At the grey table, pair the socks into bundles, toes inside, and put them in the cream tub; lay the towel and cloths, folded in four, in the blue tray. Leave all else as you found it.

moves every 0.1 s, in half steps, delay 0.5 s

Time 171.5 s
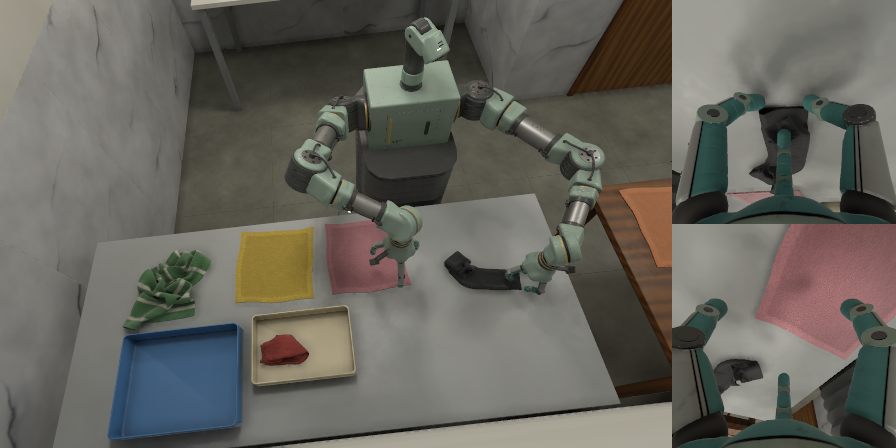C562 R526778364500600500491500600135t500425647i565538647m434538647e465699395 L627803357488599502539507408050t500533646i529484646m471484647e660737421

L495504503t500496500i496502500
L493504502m504502500
L492504504t500496501i497502501m504503500
L492504504t500497501i497502501m504503500
L491504505t500496500i496502500m504503500
L491506505t500495500i495502500m505502500
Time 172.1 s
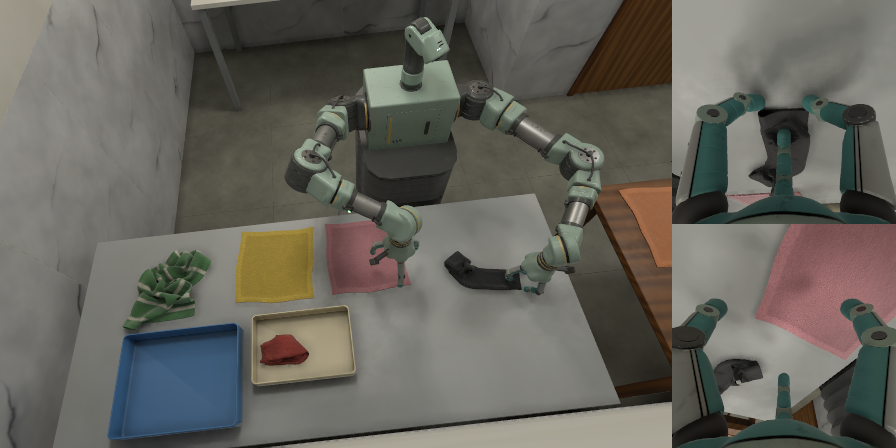C562 R526778364500600500491500600135t500425647i565538647m434538647e465699395 L627803357488599501539506408045t500531646i527484646m474485647e660737421

L492506504t500495500i495502500m505502500
L492504504t500496500i496502500m505502500
L492504504t500496500i496502500m505503500
L491504505t500496500i496502500m505503500
L492504504t500496501m505503500
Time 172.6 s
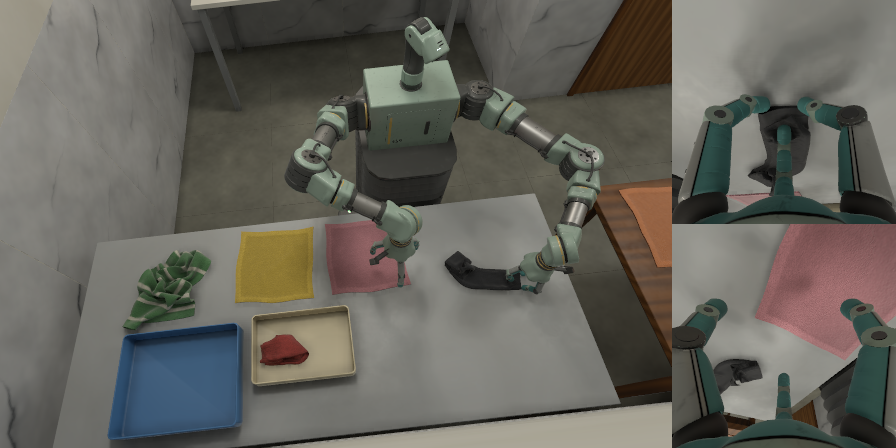C562 R526778364500600500491500600135t500425647i565538647m434538647e465699395 L626803357488599501539506408034t500525646i522488646m479488647e659737421

L492504504t500496501i496502501m505503500
L492504504t500496501m505503500
Lt500495500i496502500m505503500
L492506504t500495500i495503500m505503500
Lt500495500i495503500m505503500
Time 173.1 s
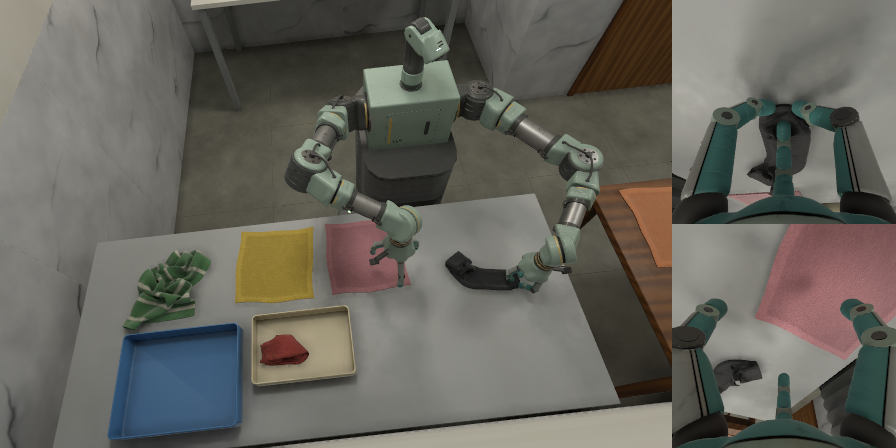C562 R526778364500600500491500600135t500425647i565538647m434538647e465699395 L625804357488599501539506408020t500518646i516490646m485491647e659737421

L495506503t500495500i495503500m500501500
L496506505t500494500i495503500m499500500
Lt500494499i494503499
Lt500493499i494503499
Lt500497498i497502498m501501499
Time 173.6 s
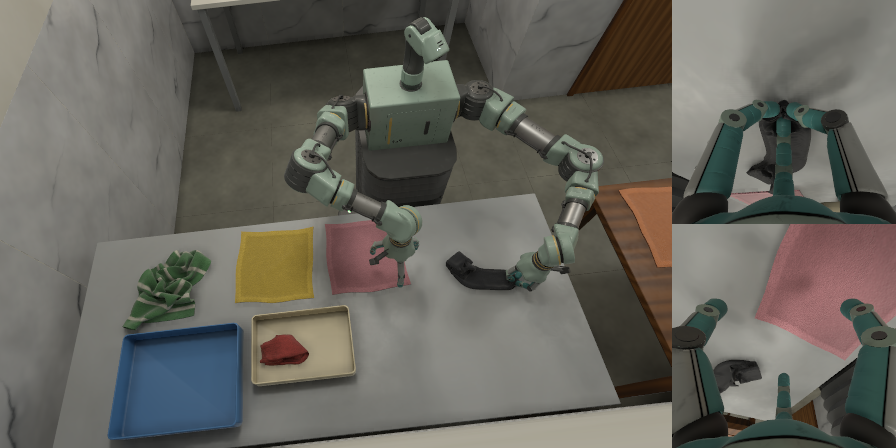C562 R526778364501600500491500600135t500425647i565538647m434538647e465699395 L623803357488599502539506408007t500511647i511494647m491494647e659737420

Lt500487493i485509490m514509492
Lt500477485i473516479m526515481
Lt500471480i466520470m532519472
Lm531519473
Lm531519473
hold
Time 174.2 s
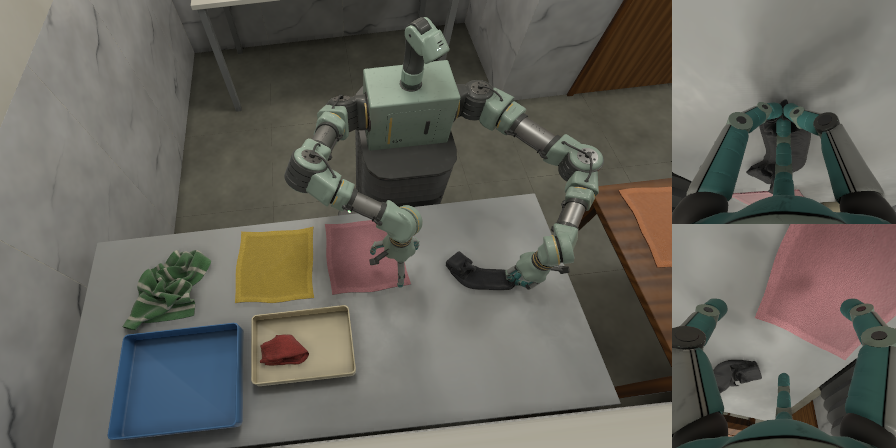C562 R526778364500600500491500600135t500425647i565538647m434538647e465699395 L623803357488599501539506408004t500508648i509494648m490494647e659737420

L498504503
L496492505500502497500
L493480505499504494500
L489468504499506492500
L485460503499506492500
L482456504499506492500
L481458505499506492500t500475483i469519474m529518476
L478460505497508490500t500480488i476515482m522514484
L475460506496510492500t500486492i482511488m516510490
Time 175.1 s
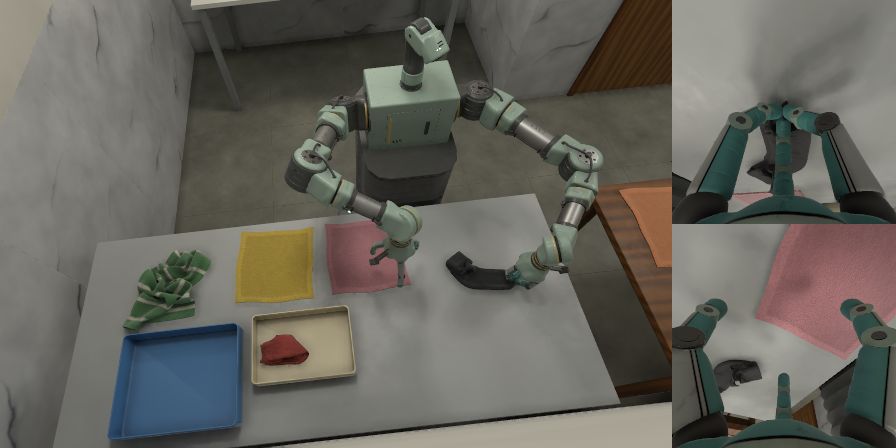C562 R526778364500600500491500600135t500425647i565538647m434538647e465699395 L623802357489599502538506408001t500507647i508494647m492494646e659736420

L472462506496514492500
L468462505496514492500
L463464509497514490500
L458464508497514490500i482511488
L454466510497514490500
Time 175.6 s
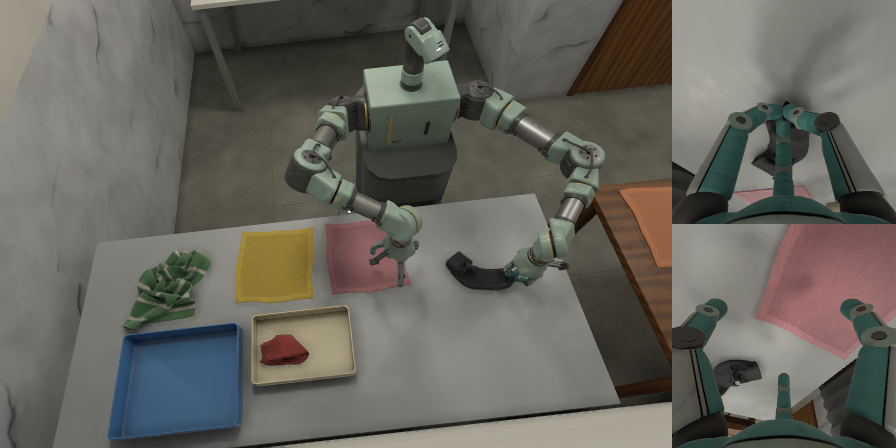C562 R526778364500600500491500600135t500425647i565538647m434538647e465699395 L620795358495600501534502406002t500507647i508494647m492494646e657730419

L450466509496514492500
L447466509496514492500
L444468509496514492500
L440468511496514492500
L440472511496512492500
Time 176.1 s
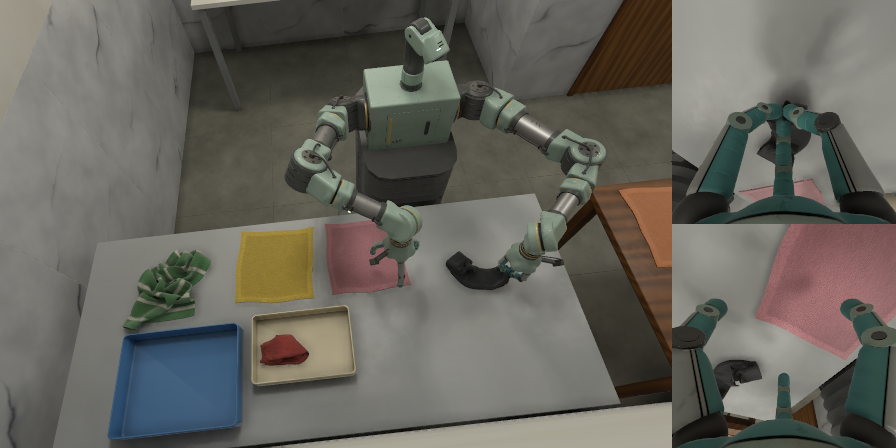C562 R526778364500600500491500600135t500425647i565538647m434538647e465699395 L613788359501600499525499403002t500507647i508494647m491494646e653725416

L454478510498510493500
L472486506
hold
hold
hold
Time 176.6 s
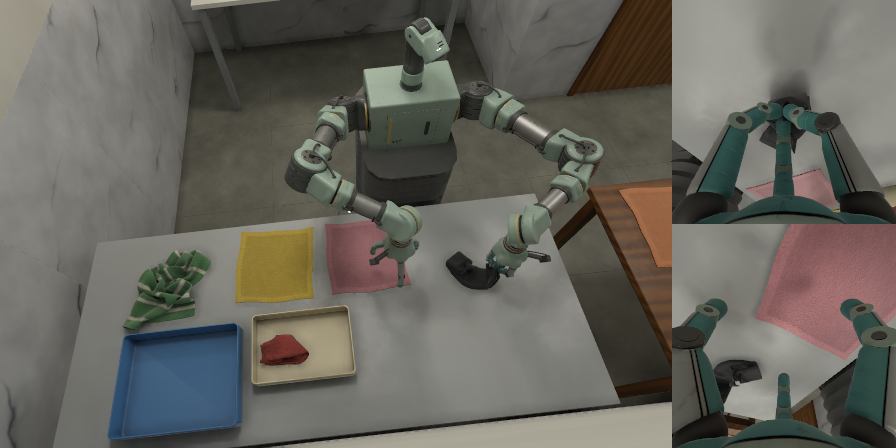C562 R526778364500600500491500600135t500425647i565538647m434538647e465699395 L603783360506600496516495401002t500507647i508494647m491494646e647720413

L485498509497504498500
L472498513495510496500
L462500519495514493500
L458502521493516492500
L459504523495516491500
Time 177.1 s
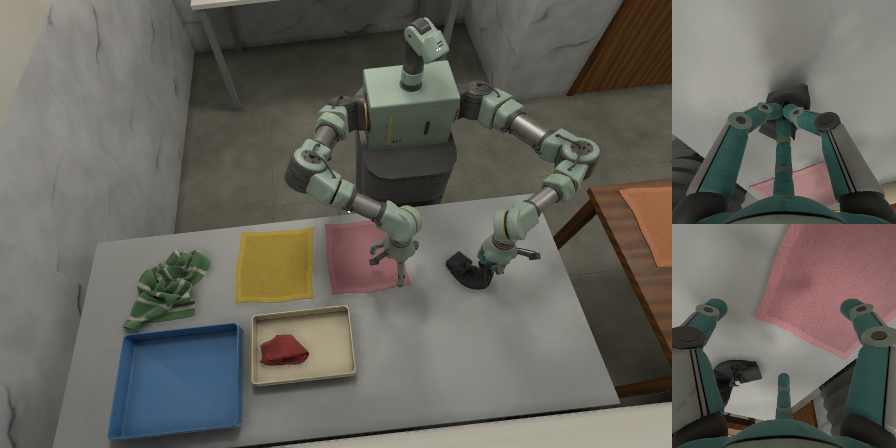C562 R526778364500600500491500600135t500425647i565538647m434538647e465699395 L598781361509599495512494401002t500507647i508494647m491494646e645719411

L457504525495516491500
L459504526495516493500
L459506526495516493500
L460510527495516493500
L459516529496514492500
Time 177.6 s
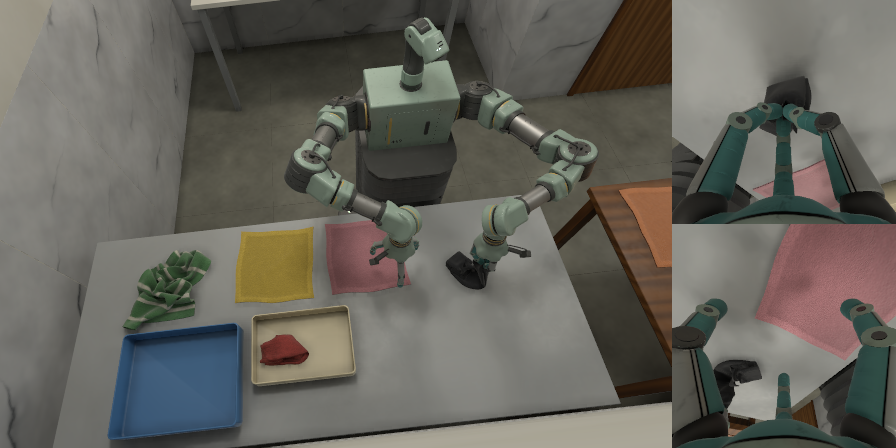C562 R526778364500600500491500600135t500425647i565538647m434538647e465699395 L592781363512599491504490401002t500507647i508494647m491494646e642718410

L460522532496514492500
L458528533496514492500
L462532531496516492500
L468534528496514492500
L474536523498512493500
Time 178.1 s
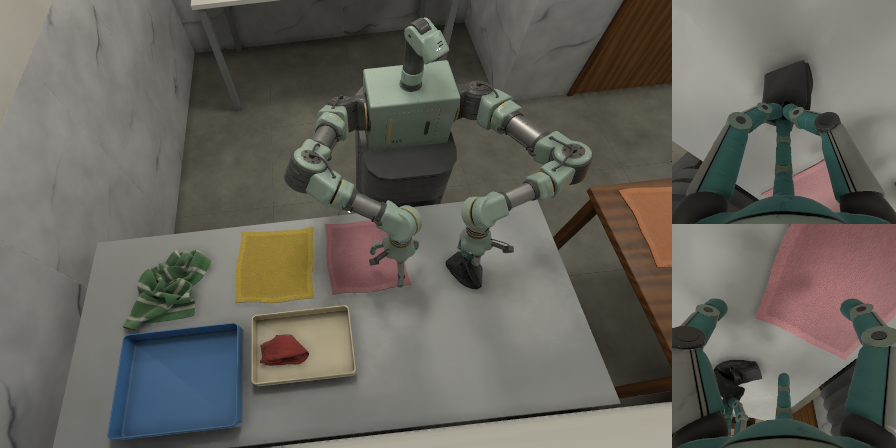C562 R526778364501600500491500600135t500425647i565538647m434538647e465699395 L585783368516598486493487401002t500507647i508494647m491494646e638717407

L479536519500510497500
L485536516501508498500
L487534513500506500500
L493524509
hold
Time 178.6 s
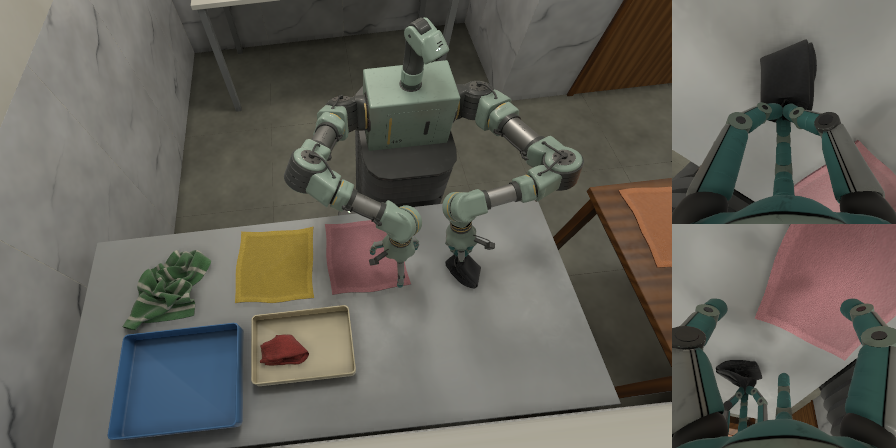C562 R526778364501600500491500600135t500425647i565538647m434538647e465699395 L578790373520596482482485403002t500507647i508494647m491494646e632719404

L499504504500502500500
hold
hold
hold
hold
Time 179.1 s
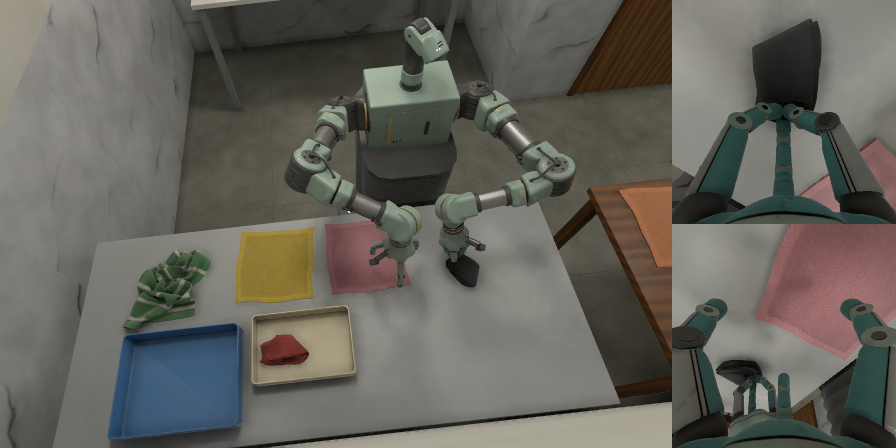C562 R526778364501600500491500600135t500425647i565538647m434538647e465699395 L575796375520596481479486403002t500507647i508494647m491494646e630723402

hold
hold
L502498501
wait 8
Lt500488493i484510490m514509491
Lt500500497i496504495m503503496
Lt500514499i510495498m490495499
Lt500520499i516491499m485491500
Lt500520501i518490501m483490502
Lt500510500i511494501m490494501
Li504498501m496498501
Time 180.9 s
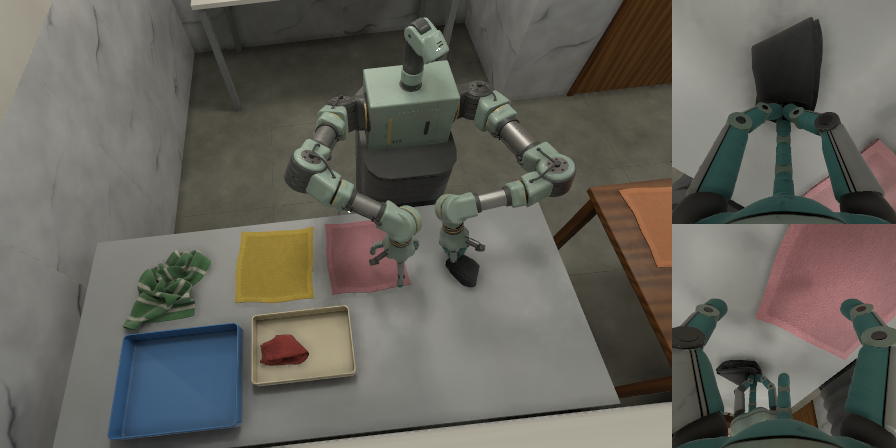C562 R526778364501600500491500600135t500425647i565538647m434538647e465699395 L576796375520596481478486403002t500507647i508494647m491495646e630723402

hold
Li499501500m501501500
Lt500494499i491505497m509505497
Lt500488496i485509493m515509493
Lt500488496i486508493m514508493
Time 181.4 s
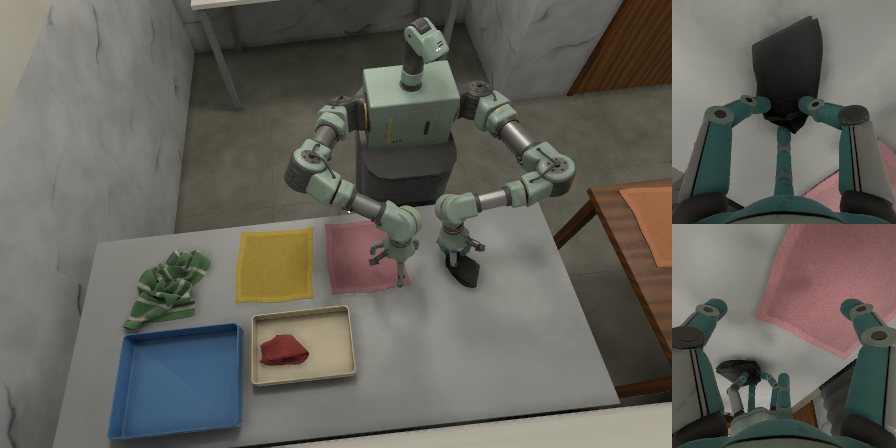C562 R526778364501600500491500600135t500425647i565538647m434538647e465699395 L576796375520596481478486403041t500528646i525486646m476486646e630723402

Lt500494499i493504498m507504498
Lt500500501i501499502m499499502
Lt500503502i504498503m496498503
Lt500502502i503498503m497498503
L499496504i503498502m497498502
Lt500501501
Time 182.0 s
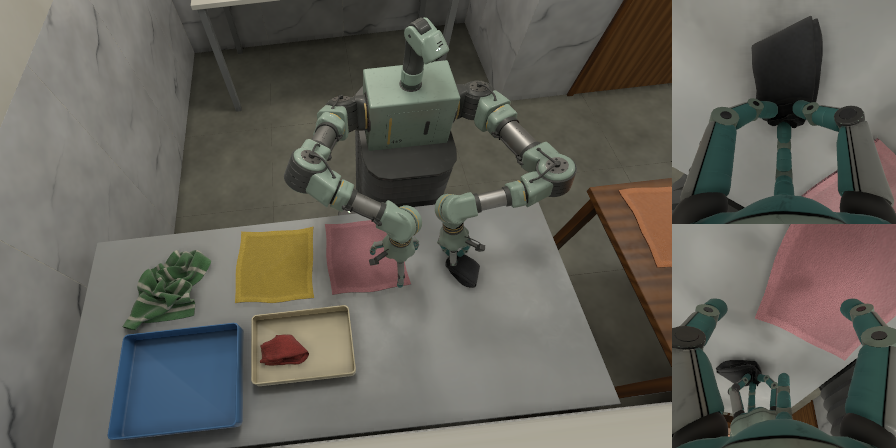C562 R526778364501600500491500600135t500425647i565538647m434538647e465699395 L576796375520596481478486403012t500517643i511494641m489494641e630723402

Li501499501m499499501
Li501499501m499499501
L498496503t500501501i502499501m498499501
L496490505t500507501i507496501m493496501
L492482507t500513501i512493501m488493501
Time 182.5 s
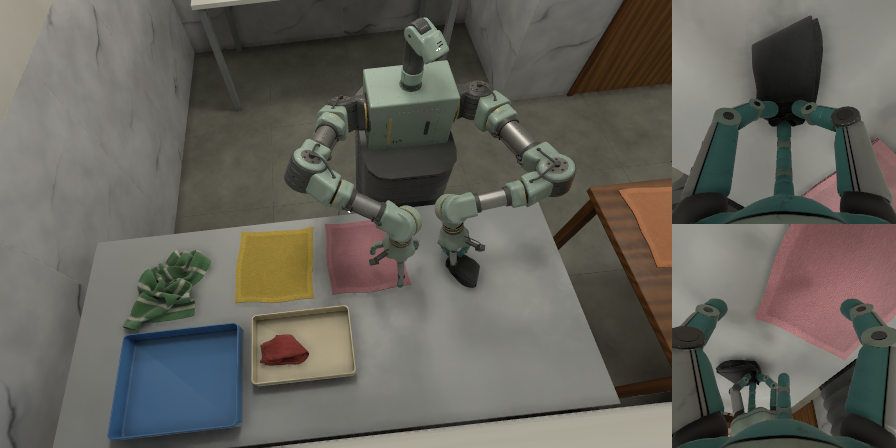C562 R526778364501600500491500600135t500425647i565538647m434538647e465699395 L576796375520596481478486404020t500519645i515491645m485491645e630723402

L490470510t500514501i513492501m487492501
L489462511
L489454511
L494450511502500501500t500502500
L505448509506500505500i501500500m499500500
L519444508510500510500
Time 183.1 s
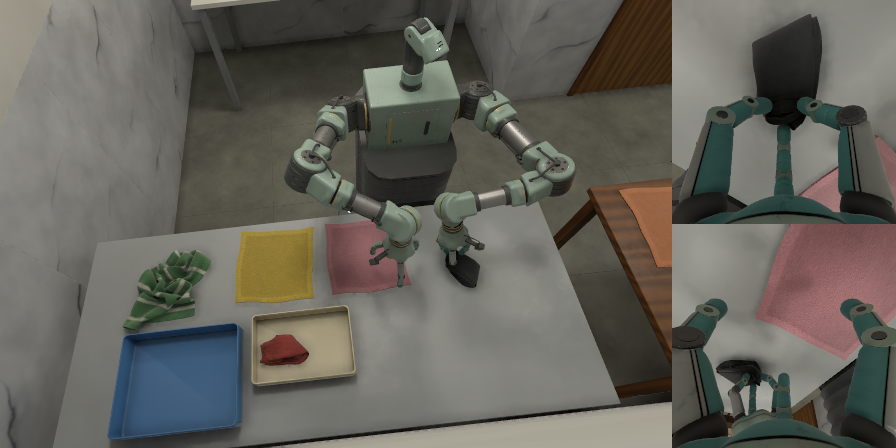C562 R526778364501600500491500600135t500425647i565538647m434538647e465699395 L575794376520596481478486404044t500531647i525485646m475485646e629722402

L535440507514500514500
L547442509515500517500
L558450510515500517500
L563462514513498516500t500498500i499501500m501501500
L566476514510498510500t500492498i491505497m509505497
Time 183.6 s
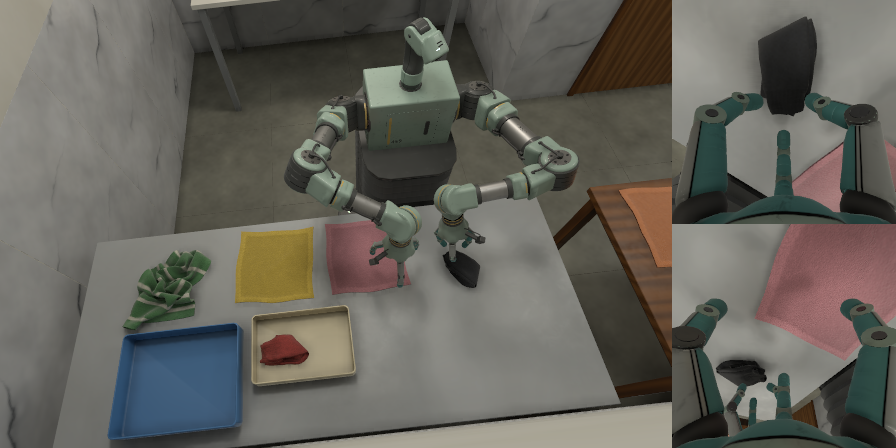C562 R526778364501600500491500600135t500425647i565538647m434538647e465699395 L574785378518597484478488403055t500536647i530482647m470482647e631717404

L569486516507498508500t500497500i497501500m502501500
L572492519506498505500t500493498i493504498m507504498
L577496522505498504500t500485495i482510493m518510493
L583496525505498504500t500497499i496502499m504502499
L589496527505498504500t500504502i505497502m495497502
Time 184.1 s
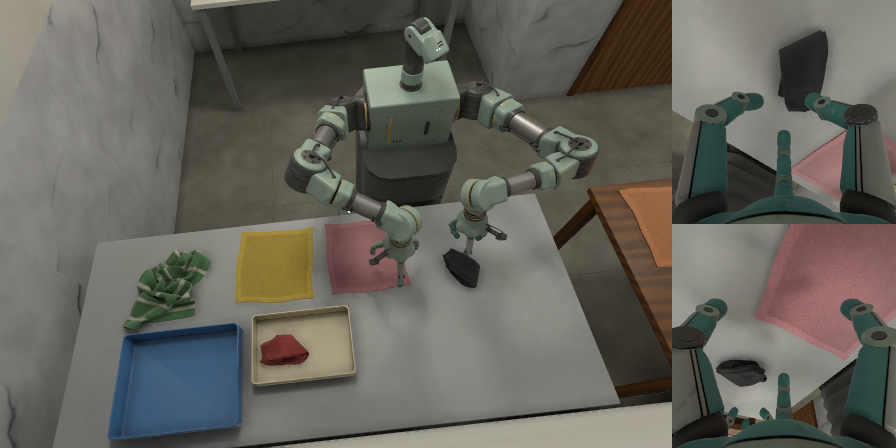C562 R526778364501600500491500600135t500425647i565538647m434538647e465699395 L585777380508599493480494402050t500533647i529484646m471484646e644714412

L594496529503498505500
L599496533503498505500
L605496535505498504500
L611498537505498504500
L615498538505498504500
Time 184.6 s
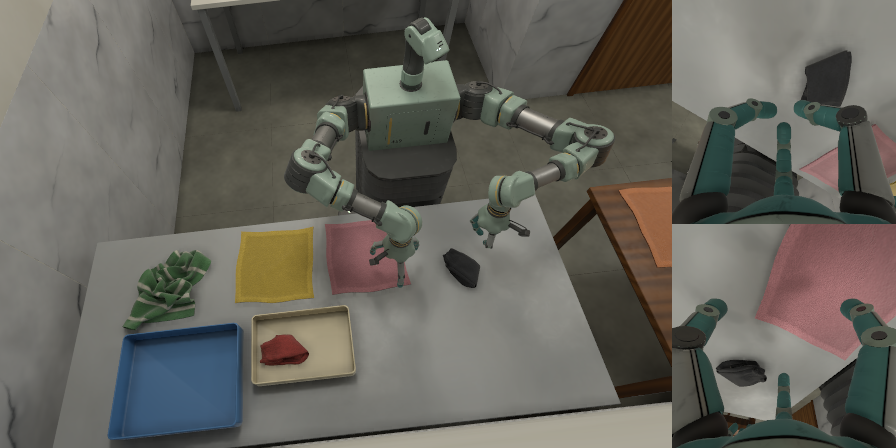C562 R526778364501600500491500600135t500425647i565538647m434538647e465699395 L600776384504600496481497402030t500525645i519489644m481489644e657715422

L602498535505498504500
L567496525
L533496513
hold
hold
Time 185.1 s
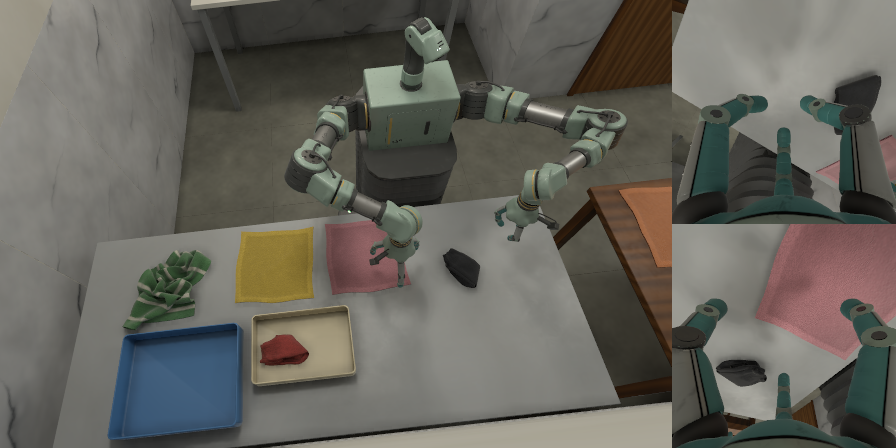C562 R526778364501600500491500600135t500425647i565538647m434538647e465699395 L621776390501600499482499402044t500530647i526485646m474485646e671718439

hold
hold
hold
hold
hold
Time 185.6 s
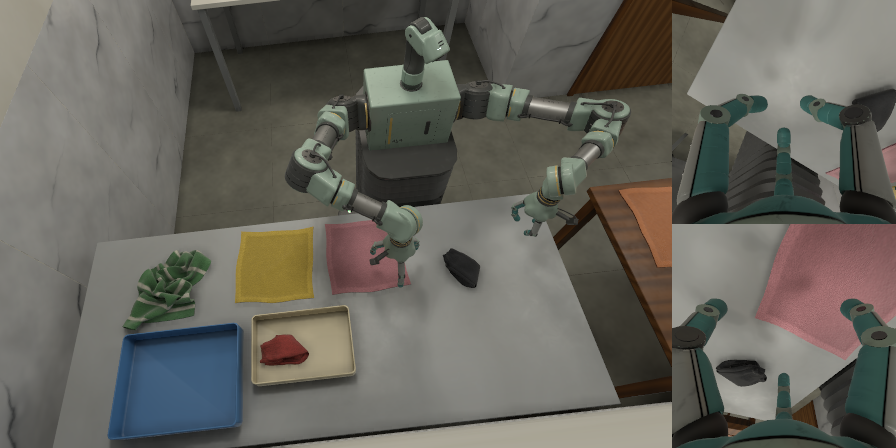C562 R526778364500600500491500600135t500425647i565538647m434538647e465699395 L629776392500600500483500402044t500530647i526485646m474485646e675719445

L496496502
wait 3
R528500504500512500500t500497500i503501500m498501500
R557502505500522500500
R583504507500532500500i502501500
R593504508500536500500
R595504509500536500500
R595504509500536500500
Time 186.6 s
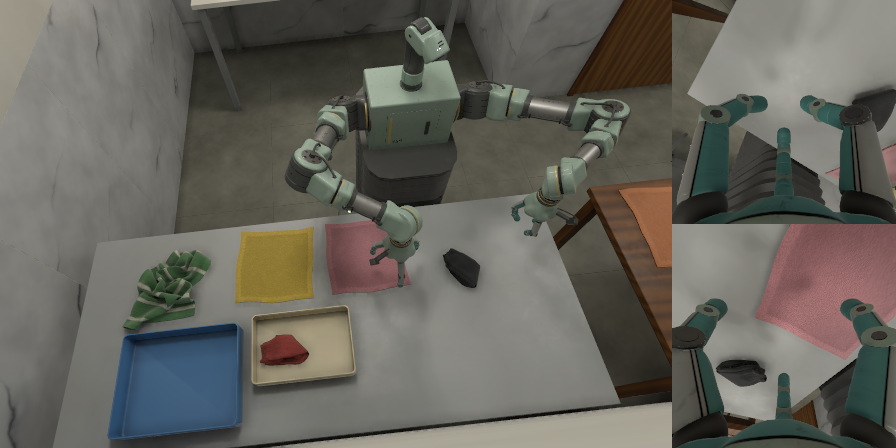C562 R527778364500600500492500600136t500424647i566538647m434538647e466699395 L629776393500600500483500401044t500530647i526485646m474485646e675719445

R595504509500536500500
R596504507500536500500
R596504507500536500500
R596504507498536499500
R596504507498538499500
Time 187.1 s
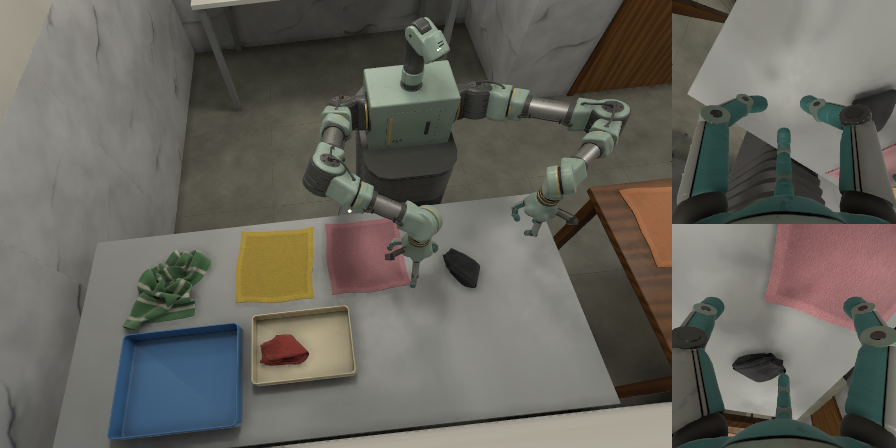C562 R543779365500600500512500599140t500422647i568539647m432539647e481701391 L629776392500600500483500401044t500530647i526485646m474485646e675719445

R595504509498538499500
R595504509500536500500
R591504508500534500500
R566502507500526500500
R538500504
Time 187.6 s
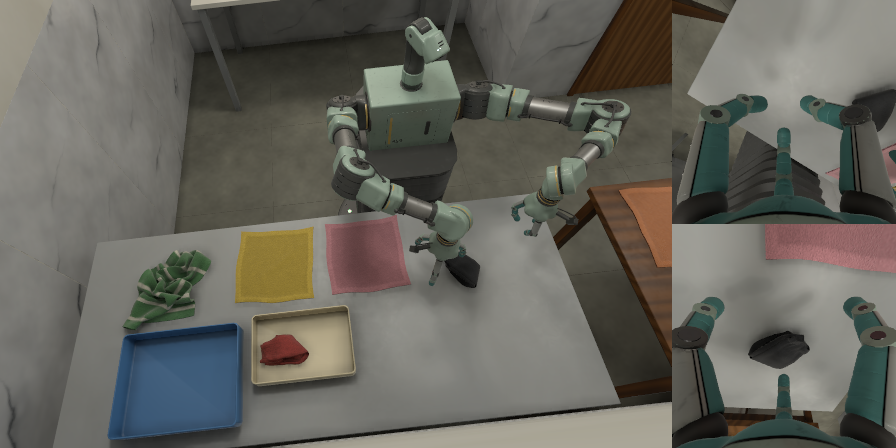C562 R562781366500600500536500593140t500422647i568539647m432539647e500704391 L629776393500600500483500401044t500530647i526485646m474485646e675719445

hold
hold
hold
hold
R503510505498502499500
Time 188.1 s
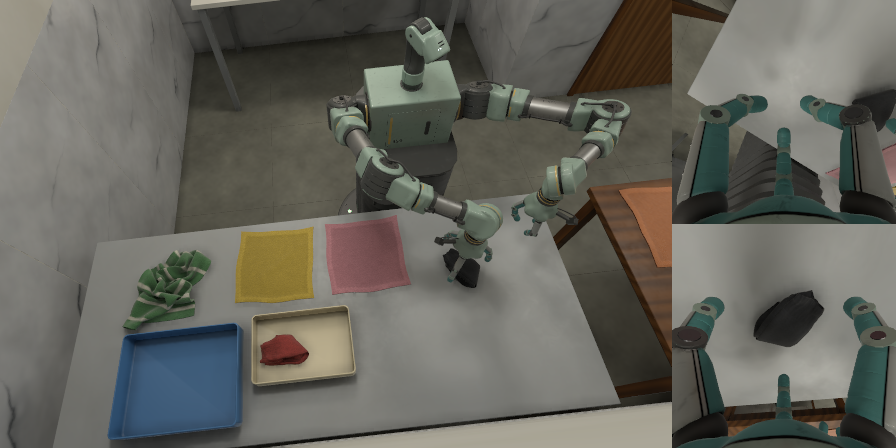C562 R579782367499600500556500583140t500422647i568539647m432539647e516708393 L630776393500600500483500401044t500530647i526485646m474485646e675719445

R509522507498506499500
R513532510500508500500
R511536509500510500500
R509540507500510500500
R505542507500510500500
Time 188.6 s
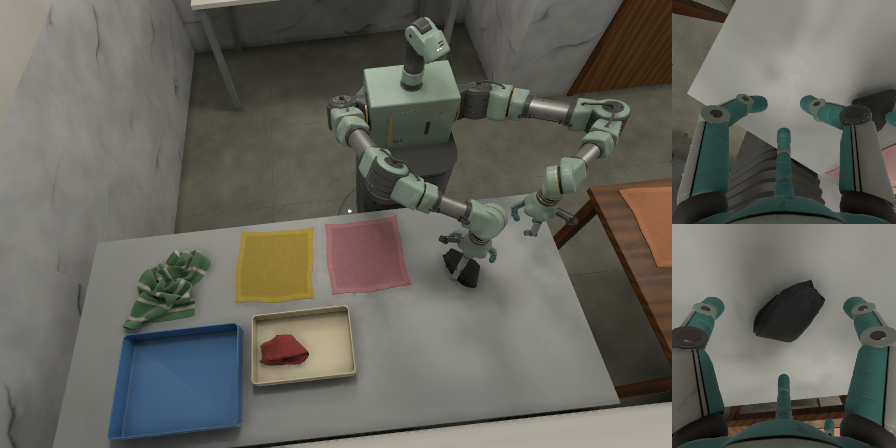C562 R580782367499600500557500582140t500422647i568539647m432539647e516708393 L629776393500600500483500401044t500530647i526485646m474485646e675719445

R502548504
R500550503498504499500
R498554503
R498550503
R498544503
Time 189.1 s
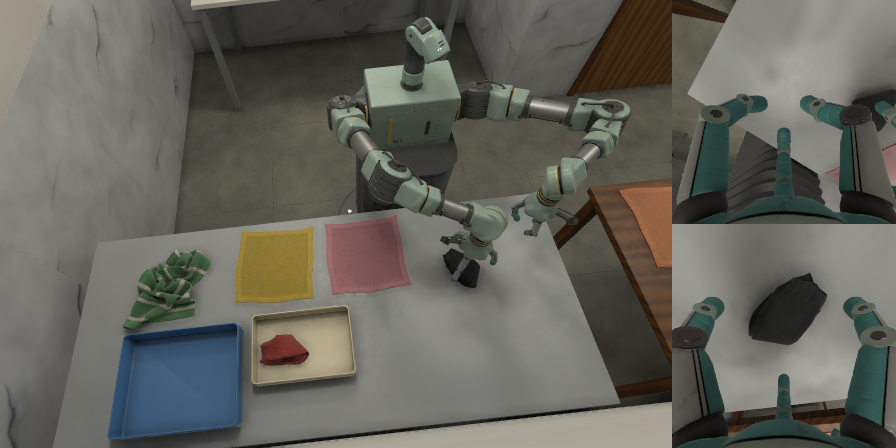C562 R582789368499600500562500579140t500422647i568539647m432539647e519713393 L629776393500600500483500401044t500530647i526485646m474485646e675719445

R498536503
R498528503
R498520503
hold
R499504502
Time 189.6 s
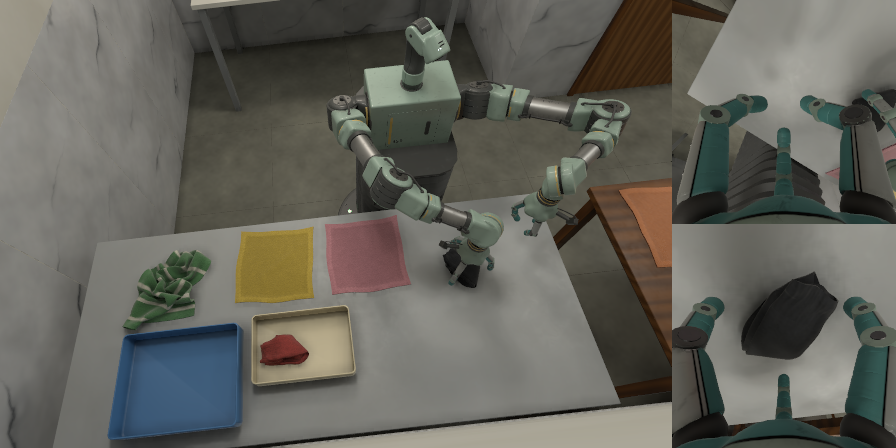C562 R583799368500600500564500577140t500422647i568539647m432539647e519719392 L629776393500600500483500401044t500530647i526485646m474485646e675719445

hold
hold
hold
Rt500504500i496498500m504498500
Rt500512500i490494500m511494500
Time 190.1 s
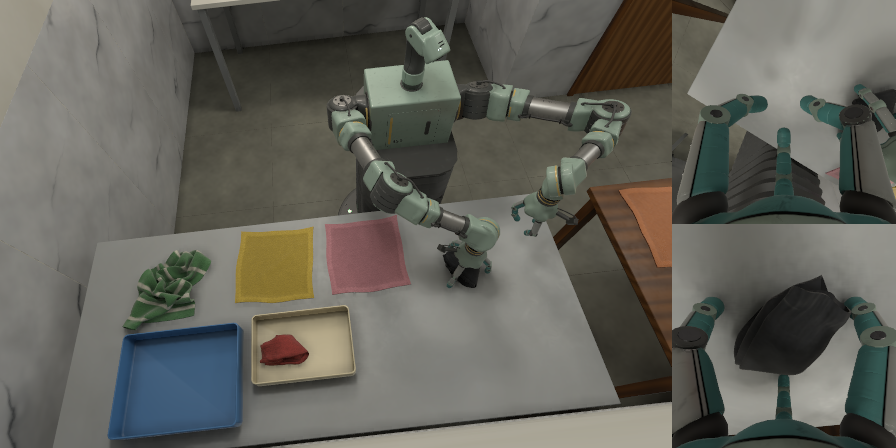C562 R583804368500600500564500577140t500422647i568539647m432539647e520722391 L629776393500600500483500401044t500530647i526485646m474485646e675719445

Rt500512500i490495500
Rt500509500i490495500m510494500
Rt500505500i490495500m510494500
Rt500504500i490494500m510494500
Rt500505500i490494500m510494500
Rt500507500i490494500m510494500
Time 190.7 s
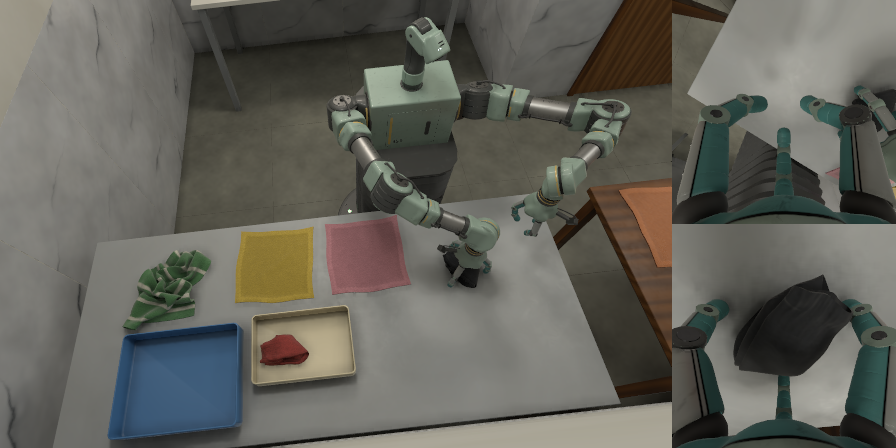C562 R583804368500600500564500577121t500432647i560534647m441534647e520722391 L629776393500600500483500401044t500530647i526485646m474485646e675719445

Rt500508500i490494500m511494500
Rt500508500i490494500m511494500
Rt500508500i490494500m510494500
Rt500508500i490494500m510494500
Rt500509500i490494500m509495500
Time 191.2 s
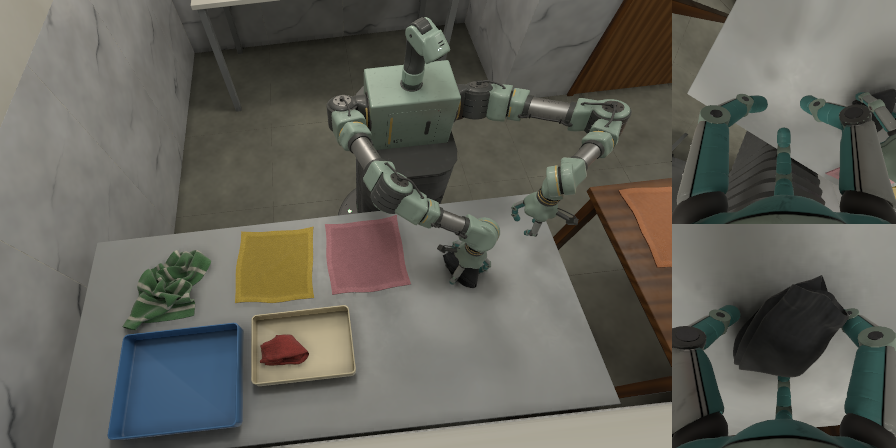C562 R583804368500600500564500577092t500442647i546526647m456525647e520722391 L629776393500600500483500401044t500530647i526485646m474485646e675719445

Rt500511500i495497500m505498500
Rt500512500i496497500m504498500
Rt500512500i496498500
Rt500508498i488493497m512493497
Rt500515495i476486491m523486491
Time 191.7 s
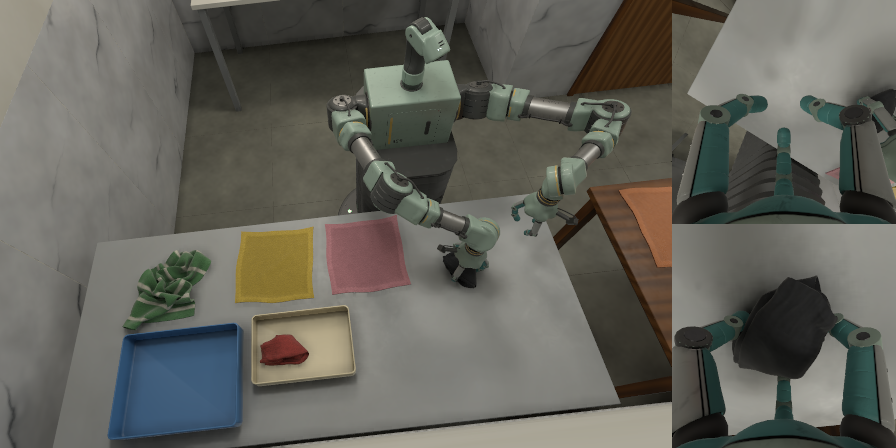C562 R583804368500600500564500577066t500453647i534519647m468518647e520722391 L629776393500600500483500401044t500530647i526485646m474485646e675719445

Rt500520492i471483486m529483485
Rt500513495i483490492m517490492
Rt500504500i494497500m506497500
R497496500t500499502i498501502m501501503
Rt500498502i500502502m500502503
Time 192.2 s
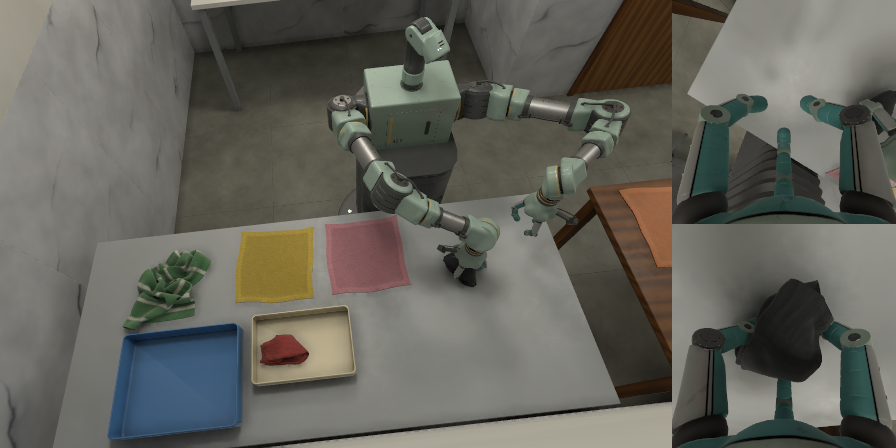C562 R583805368500600500564500577036t500469645i521512644m481511644e520722391 L629776393500600500483500401044t500530647i526485646m474485646e675719445

Rt500499501i500501501
Rt500499501i500501501m500501501
Rt500499501i501501501m499501501
Rt500499501i501501501m499501501
Rt500499501i501501501m499501501
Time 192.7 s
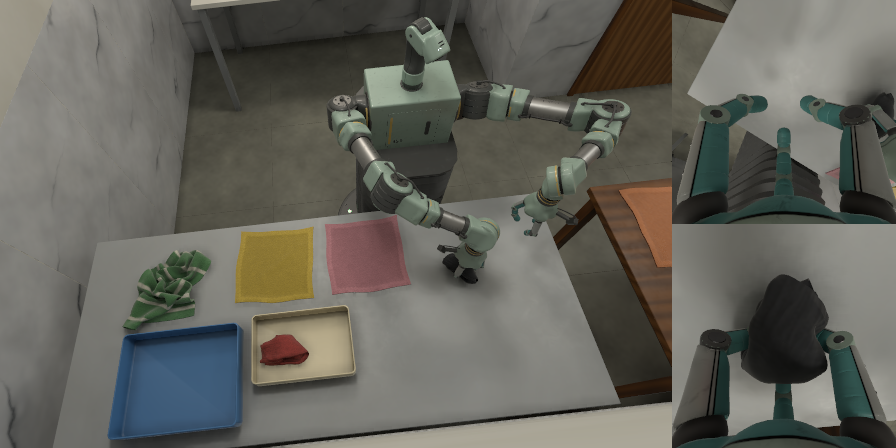C562 R583804368500600500564500577018t500477644i513507643m489506643e520722391 L629776393500600500483500401044t500530647i526485646m474485646e675719445

Rm499501501
R499498502
hold
hold
hold
R497498500
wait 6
R499498502
hold
hold
R499498502
hold
R497498500
hold
hold
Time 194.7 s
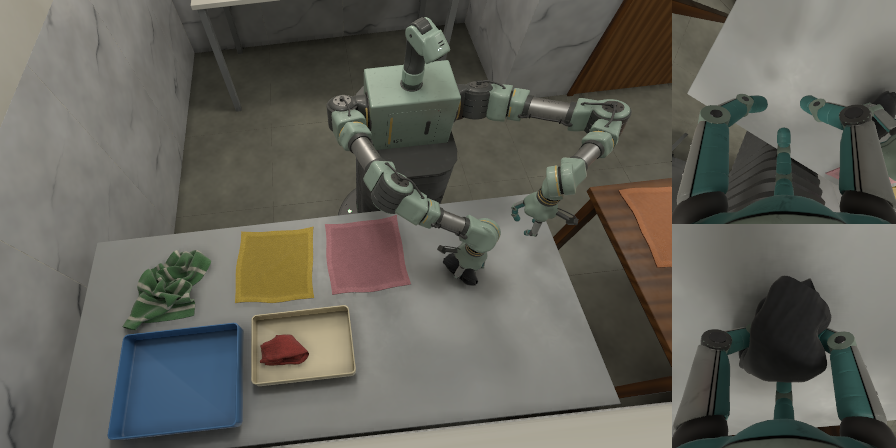C562 R583804368500600500564500577024t500475646i516509645m486508646e520722391 L629776393500600500483500401044t500530647i526485646m474485646e675719445

hold
hold
R499498502
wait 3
R499494502
R499488502
R499480502
R496474502
R496468502
R496464502
R494460501
R493458499
